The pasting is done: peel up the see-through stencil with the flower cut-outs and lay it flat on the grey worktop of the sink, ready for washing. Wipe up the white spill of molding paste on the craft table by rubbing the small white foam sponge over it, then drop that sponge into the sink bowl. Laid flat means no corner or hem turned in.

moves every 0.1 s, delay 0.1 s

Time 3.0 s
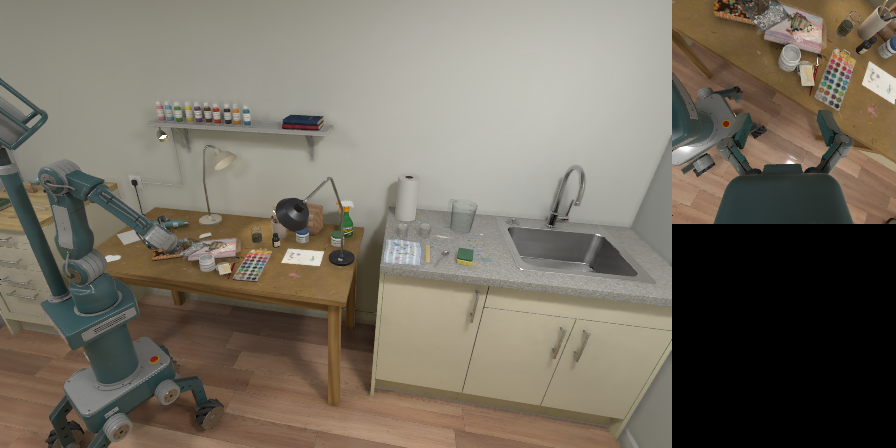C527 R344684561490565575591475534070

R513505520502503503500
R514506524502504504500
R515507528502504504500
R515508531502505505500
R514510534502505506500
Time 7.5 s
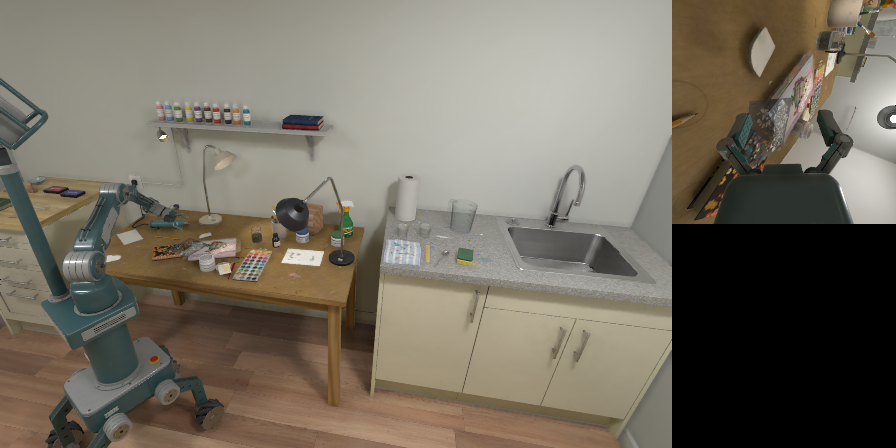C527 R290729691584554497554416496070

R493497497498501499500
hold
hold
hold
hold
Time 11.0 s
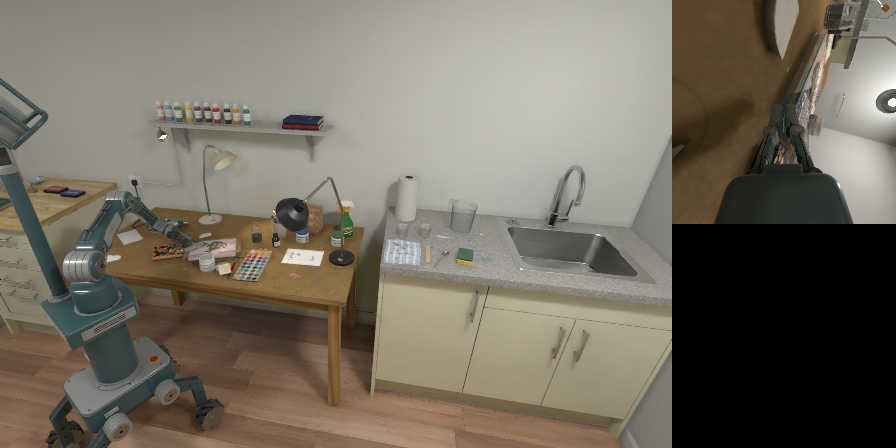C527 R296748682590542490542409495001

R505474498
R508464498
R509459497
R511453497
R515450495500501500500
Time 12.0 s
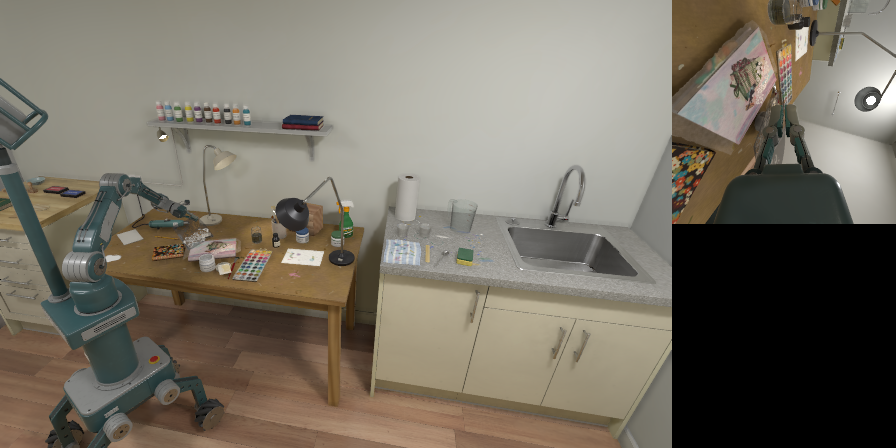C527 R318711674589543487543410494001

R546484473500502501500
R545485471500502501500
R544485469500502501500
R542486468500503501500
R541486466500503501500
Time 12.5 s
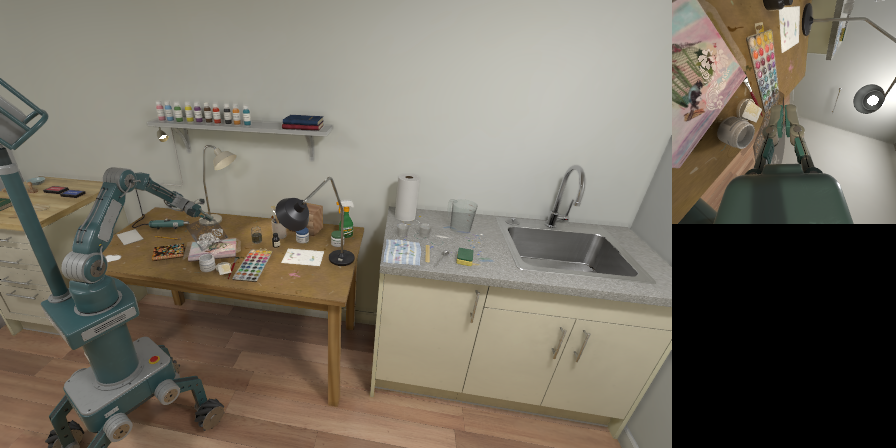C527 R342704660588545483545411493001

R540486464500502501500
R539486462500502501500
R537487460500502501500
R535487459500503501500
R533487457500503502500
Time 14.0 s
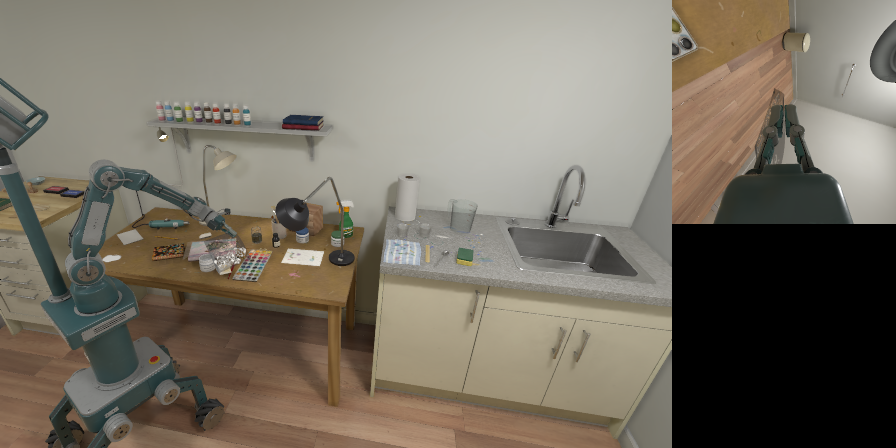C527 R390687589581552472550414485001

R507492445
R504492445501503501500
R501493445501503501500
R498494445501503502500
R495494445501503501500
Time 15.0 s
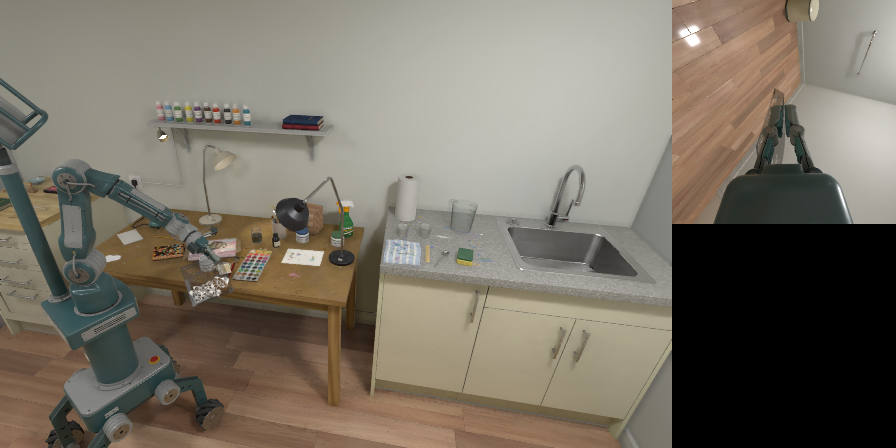C527 R388683532576556467552417477001

R489498472501502501500
R494498485
R498499495500501500500
hold
hold
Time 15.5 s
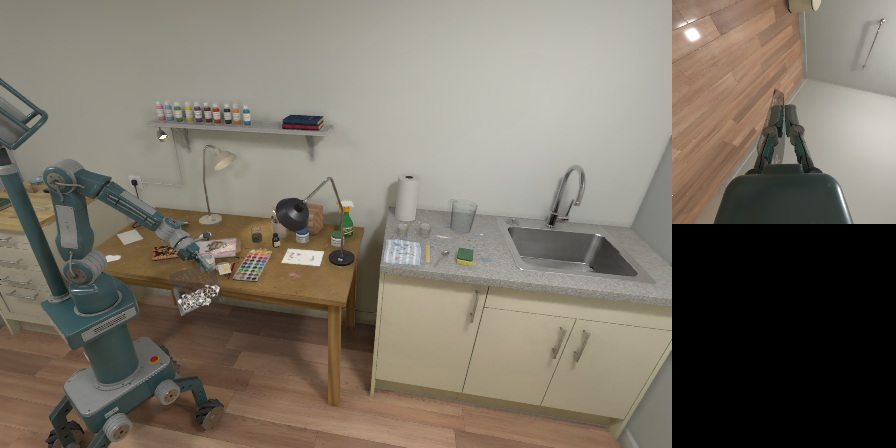C527 R386683524574557465552418476001

hold
hold
R499499500
hold
R499499500
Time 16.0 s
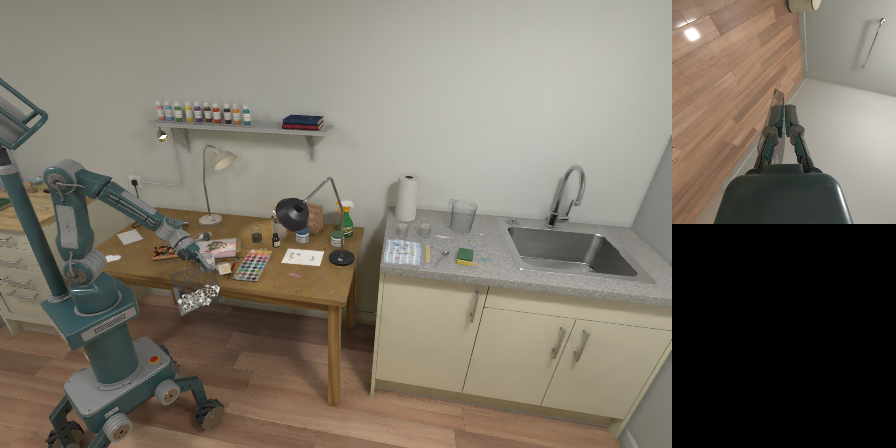C527 R386683524574557465552418476001

R499499500
hold
hold
hold
B500498501
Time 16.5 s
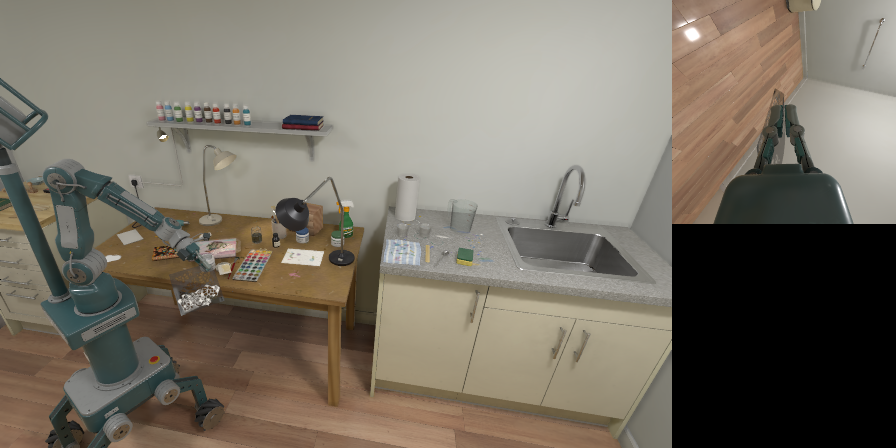C527 R385683524574557465552418476001

B500494502
B500489503
B501485504
B501482506
B502479507
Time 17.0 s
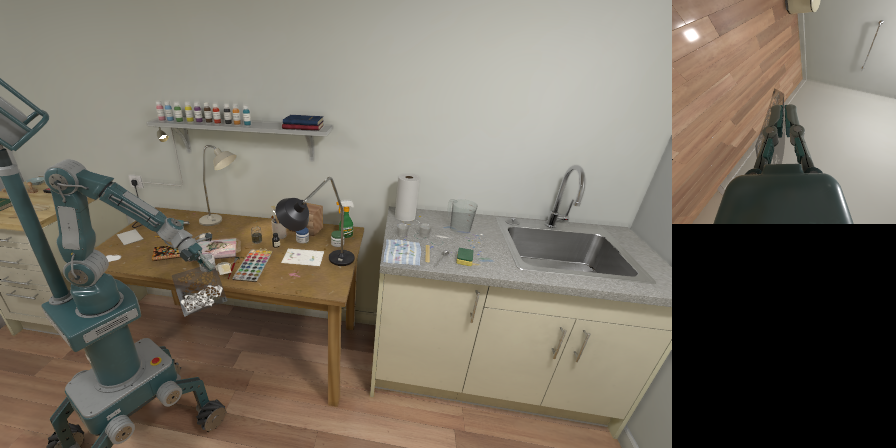C527 R390683523575557466552418476001

B502475508
B502471509
B502468510
B503465511
B503462513
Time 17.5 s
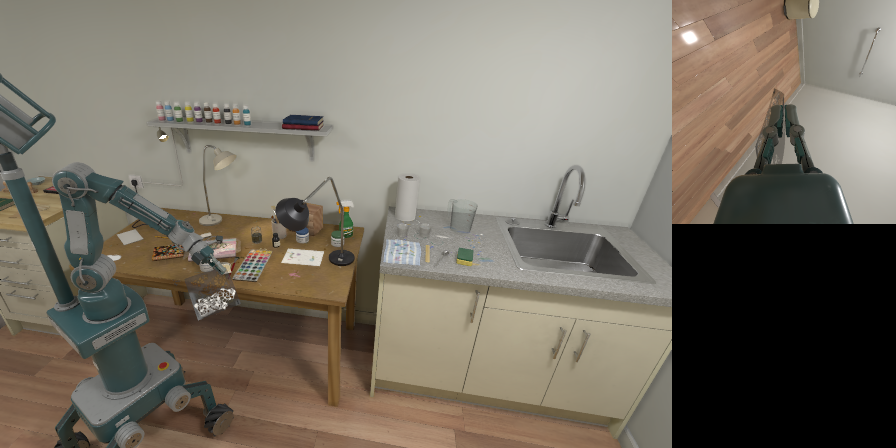C527 R404683519576557469553418478001

B504458514
B504455515
B504452515
B504449516
B504446517
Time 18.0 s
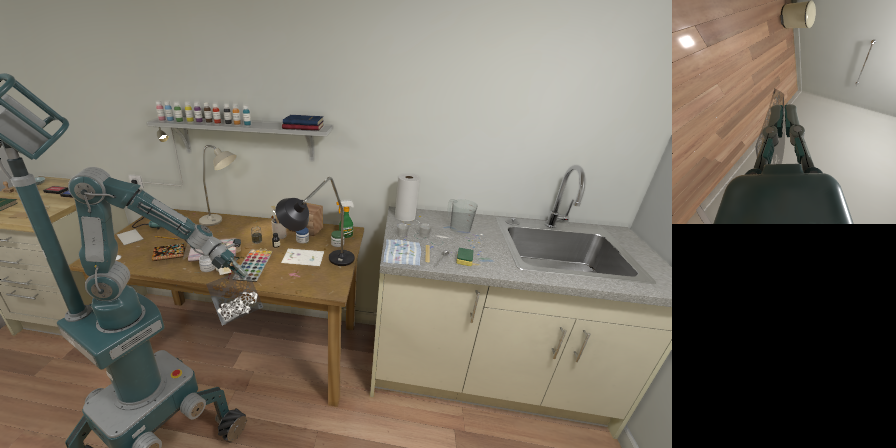C527 R425683514578557473554418481001

B505444518
B505441519
B505439520
B505437521
B506435521
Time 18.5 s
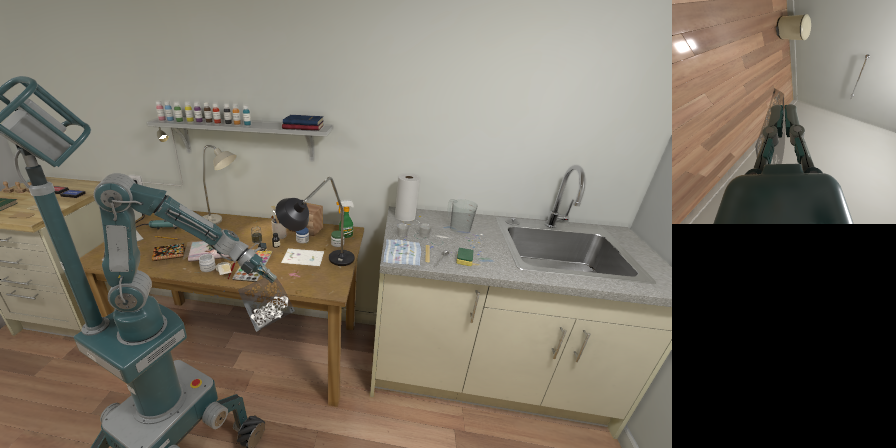C527 R453683509579557479555418485001

B506432522
B506430522
B506429523
B507428523
B507427524
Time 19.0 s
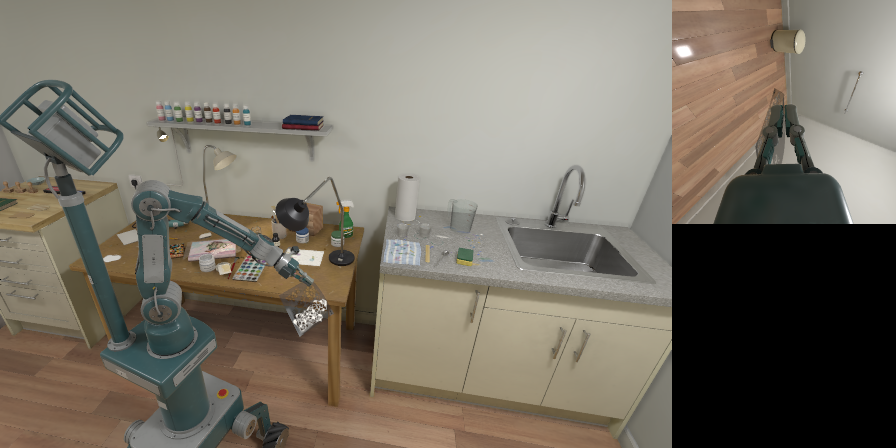C527 R487683506581557486556418490001

B507426524
B506425524
B507424524
B507423525
B507423525
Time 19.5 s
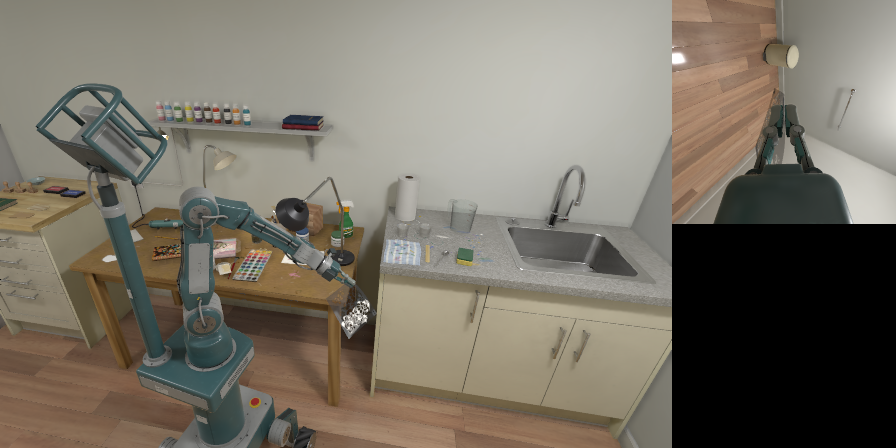C527 R523683506582557493557418495001

B507423525
B507423525
B507423525
B507423525
B507423525
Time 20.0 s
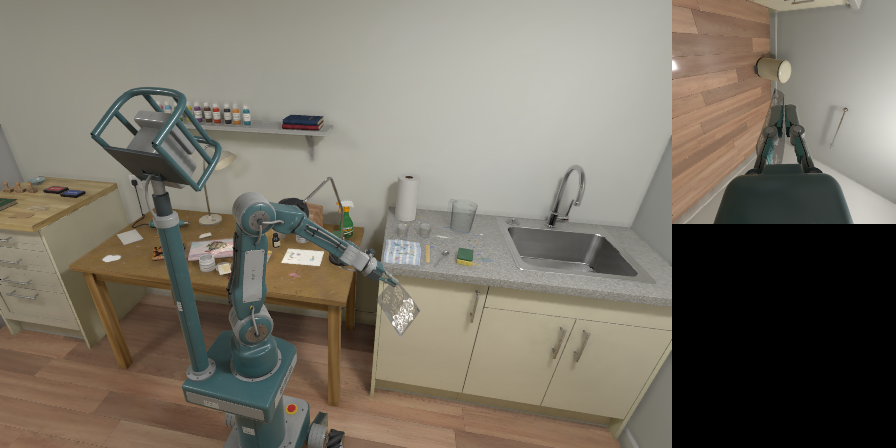C527 R560683509582557501557418500001

B507424524
B506426524
B506427523
B506428523
B507429523
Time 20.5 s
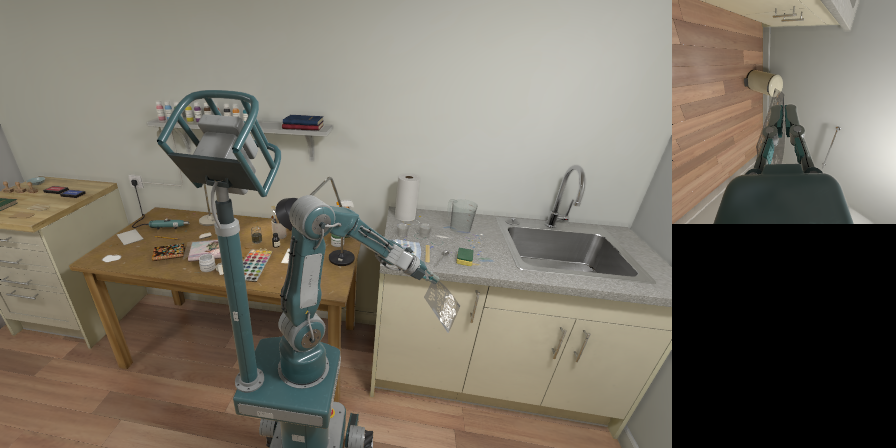C527 R595683515582557508557418505001

B506431523
B506433522
B506435521
B506437520
B505439519
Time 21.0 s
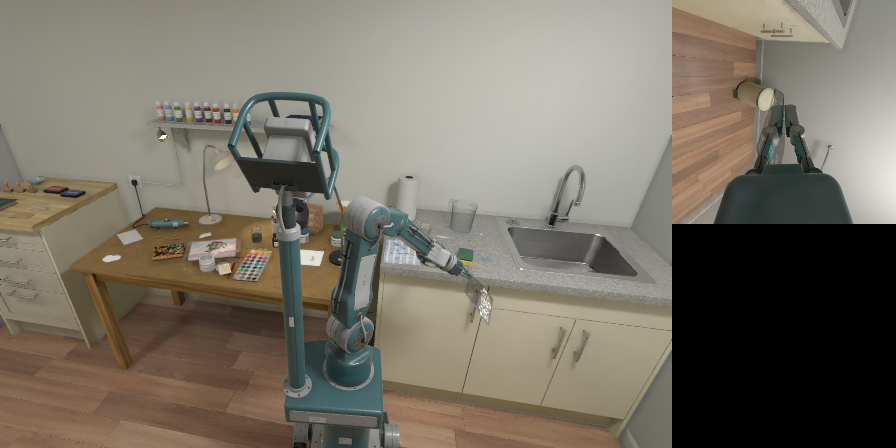C527 R626683524581557515556418510001

B504441519
B504444518
B505447517
B505449516
B504452516
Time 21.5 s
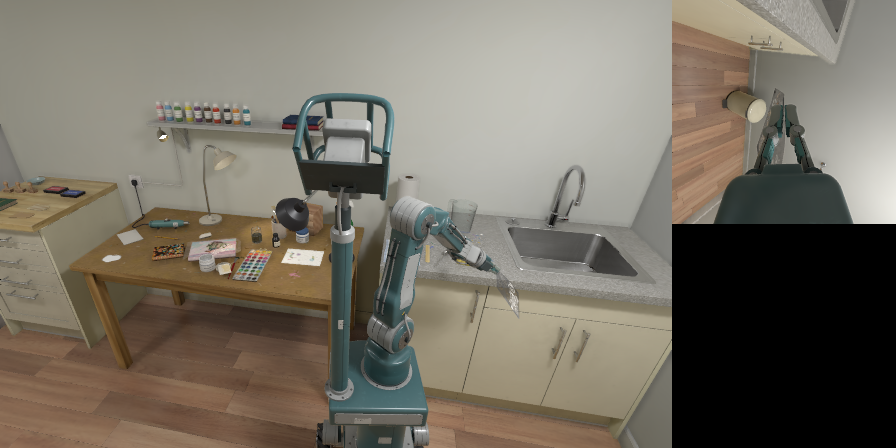C527 R651683533580557520556418513001

B503455515
B503459513
B503462512
B503465511
B503468511
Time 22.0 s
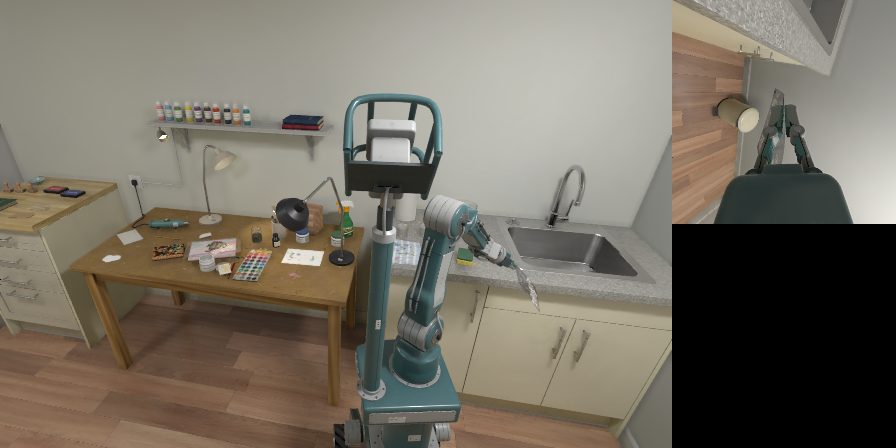C527 R669683540579557524555418516001

B502472509
B502476508
B501479507
B501483506
B501486504
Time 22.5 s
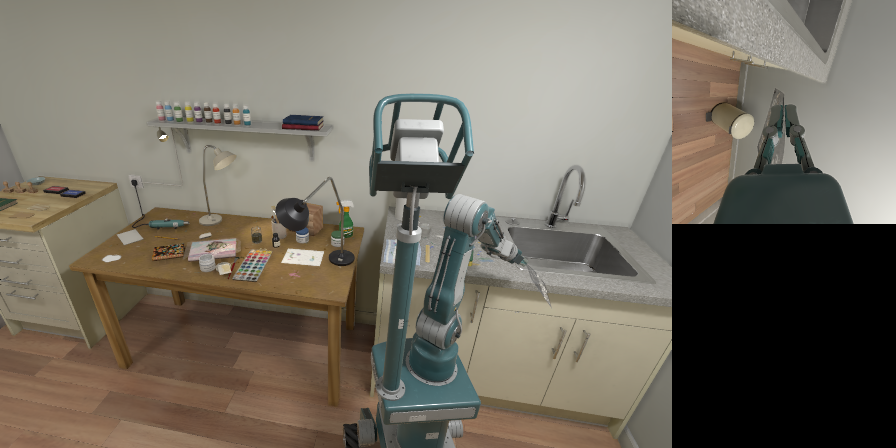C527 R679683545578557526554418518001

B501490503
B500494502
hold
hold
hold
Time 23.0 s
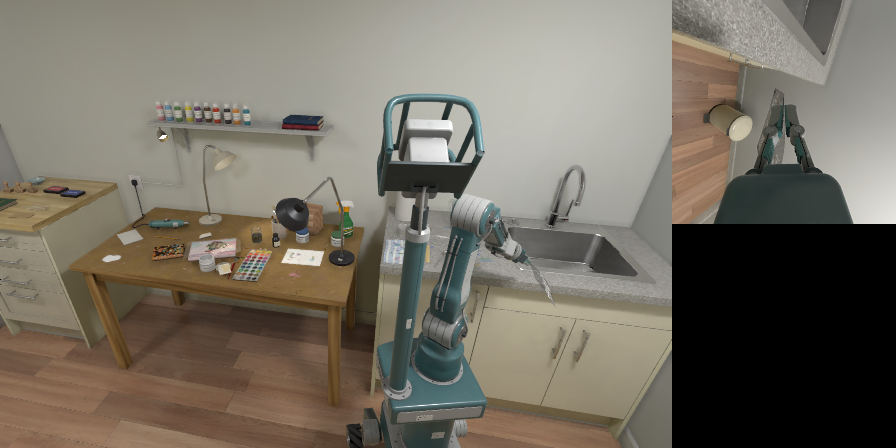C527 R681683546578557527554418518001

hold
hold
R501499511500499499500
R503498524501498499500
R504498537502497498500
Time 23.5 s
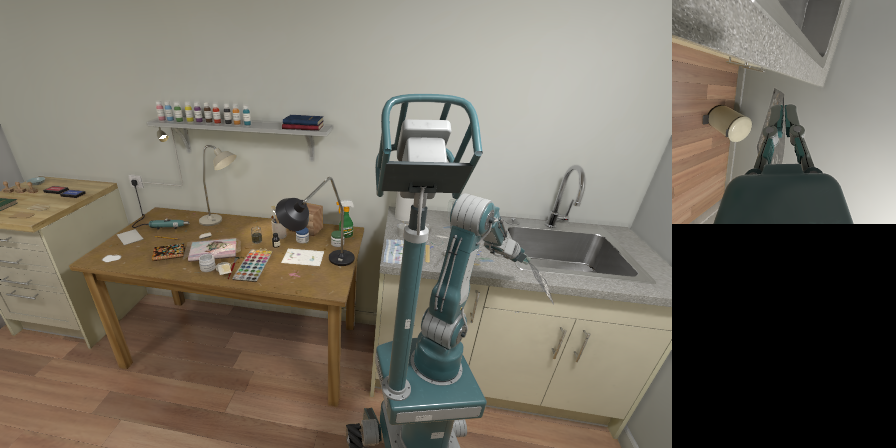C527 R681683551578556528553417518001

R504498545502496498500
R502498550502495497500
R501498551502495497500
R498498552502495497500
R496497551502495498500
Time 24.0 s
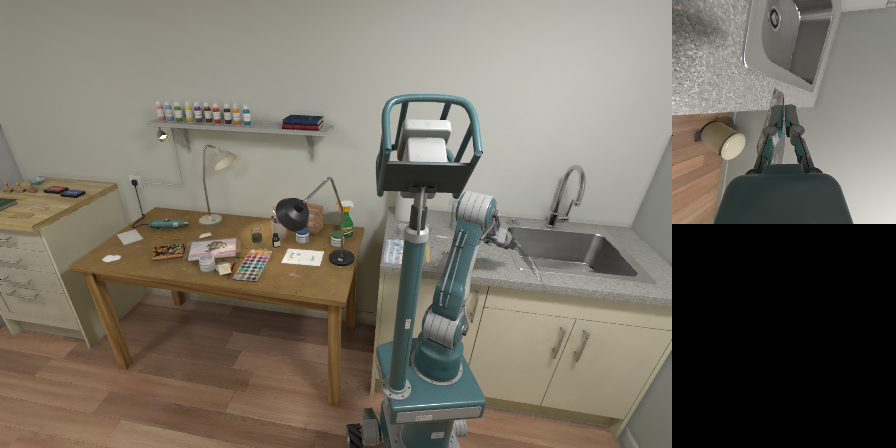C527 R682683577578552536548414519001

R494497551503495498500
R492497551503495498500
R490497550503496497500
R488497549503496497500
R485497549502495498500
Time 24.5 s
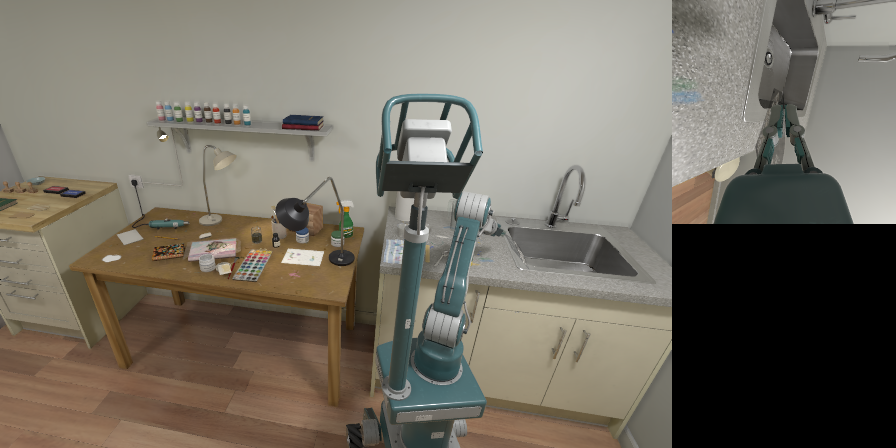C527 R676682605577547544543412519001

R484497548502495498500
R482497547503496498500
R481497547503496498500
R479496545503496498500
R480497541502496499500
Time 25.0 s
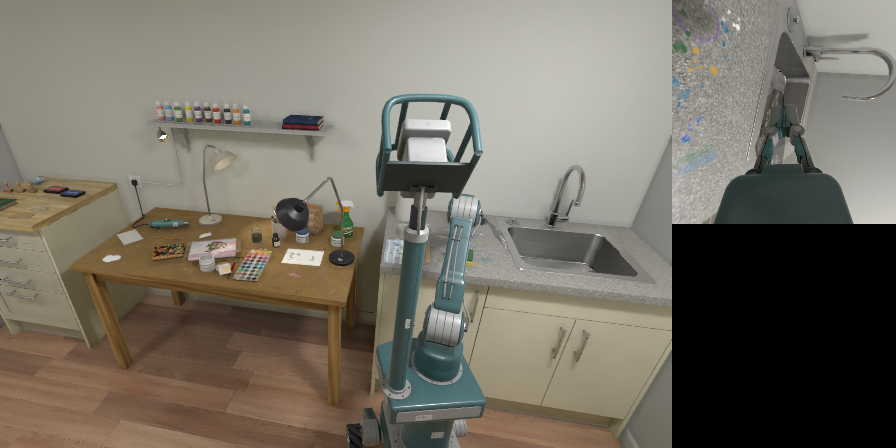C527 R666681630575543551539410518001

R483497533502497499500
R487497523502497499500
R493498511
R498498503
hold
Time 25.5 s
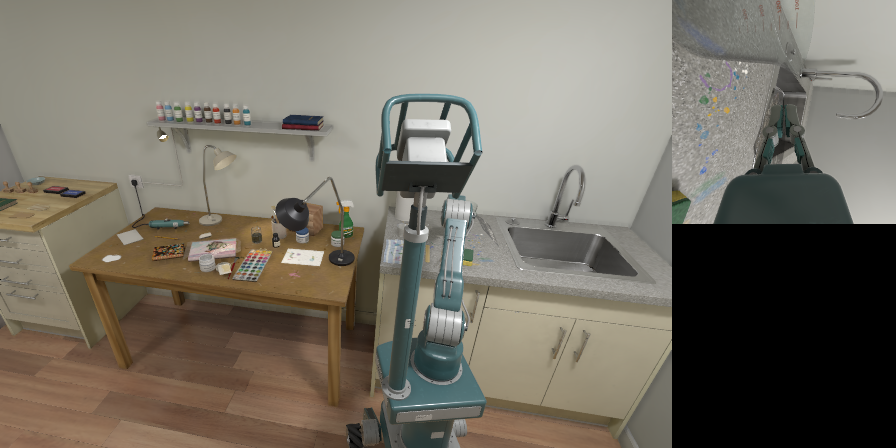C527 R660681641573541555538409517001

hold
hold
hold
R497508500500499501500
R494517502500497502500
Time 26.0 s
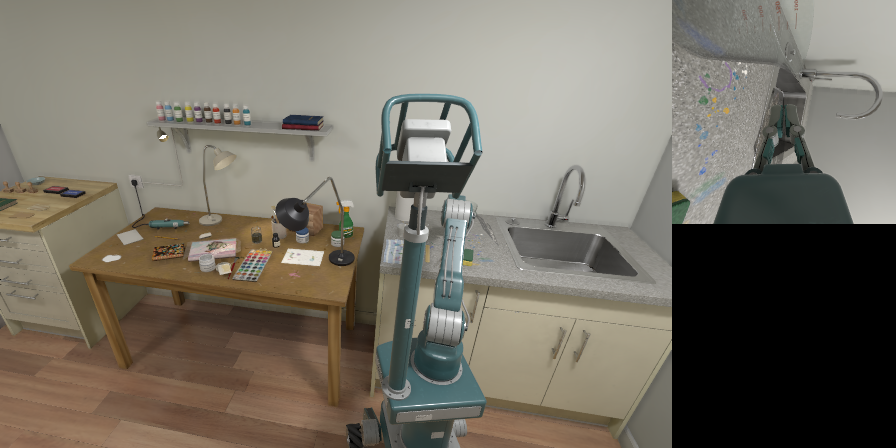C527 R660682642572541555538409517001

R491524504500496503500
R491525503500496504500
R491524502500496504500
R491522501501496504500
R491522501501497504500
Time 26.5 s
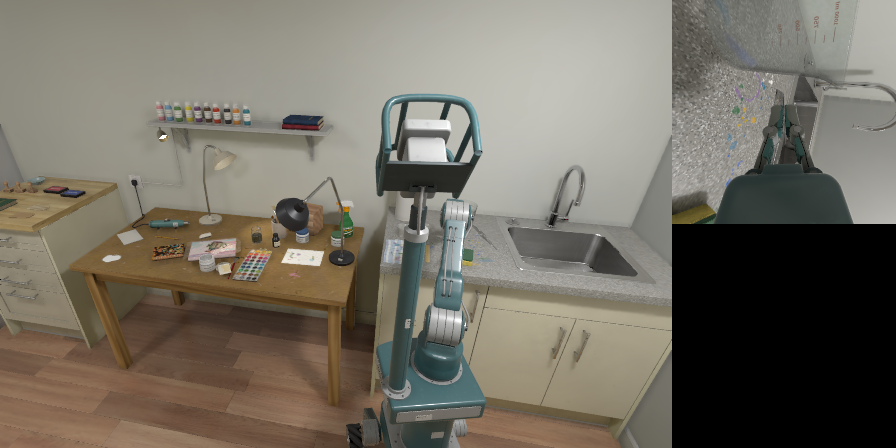C527 R656694643566545560542412520001

R492520500500497504500
R492519499500497503500
R492518498500497503500
R492517499500498503500
R493514498500498503500
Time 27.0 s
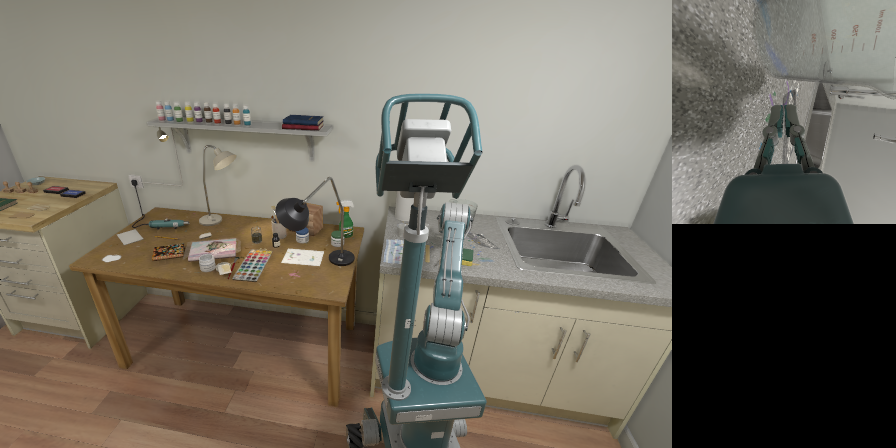C527 R651707644560549563547415522001

R496508498
hold
hold
hold
hold
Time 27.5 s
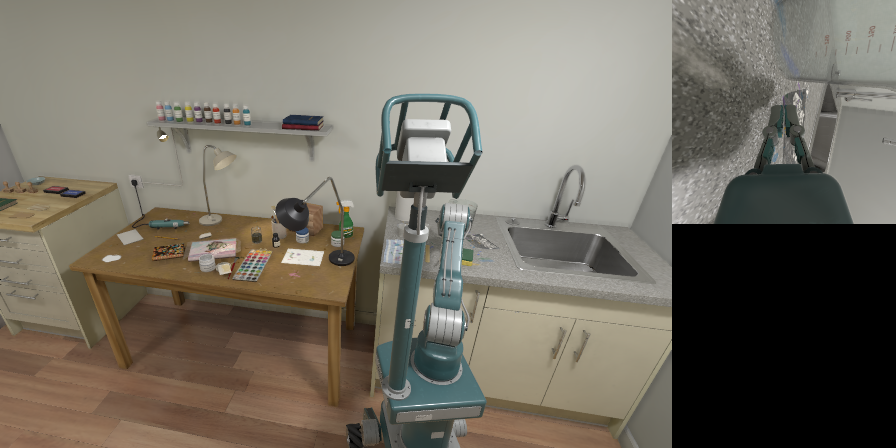C527 R650709643558550564548415523001

hold
hold
hold
R499498499501500500512
hold
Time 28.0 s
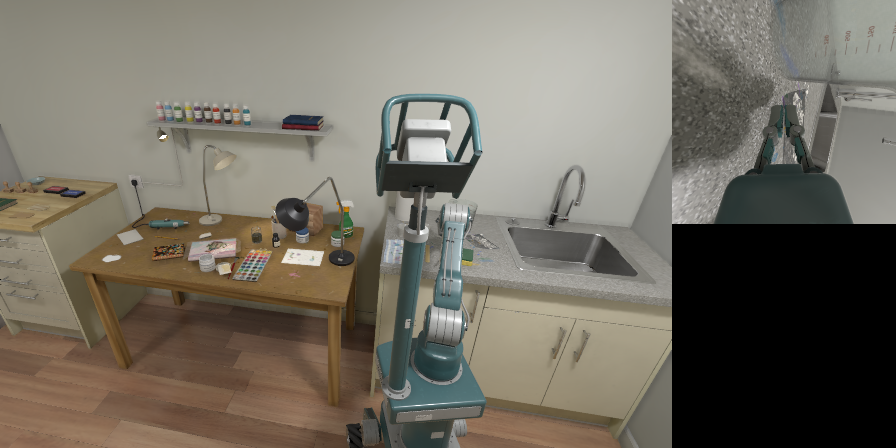C527 R650709643558550564548415522002

R500498499500500500500
hold
R496497495499500501500
R488496487497500503500
R482488481498503505500
